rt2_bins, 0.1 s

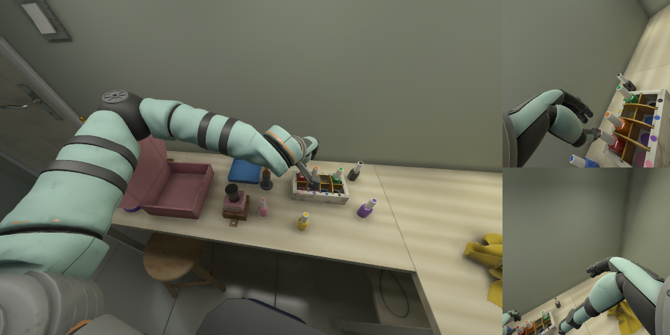R 359 -244 402, 50 56 -66, 72 -69 -4, 81, tips 13 -10 103, 18 89 104, 3 90 105. L 541 11 122, 27 -10 -96, -90 33 -29, 20, tips 13 -23 104, 18 -56 105, 3 -55 105. Base. Head 19 36. Camera 196 28 473, 60 27 -75, 32 -94 -8

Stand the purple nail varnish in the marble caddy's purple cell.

0 128 128 128 128 128 128 0 128 128 128 128 128 128 128 128 128 125 116 130 128 126 121 190 128 128 128 128 128 128 128 128 128 128 128 128 128 128
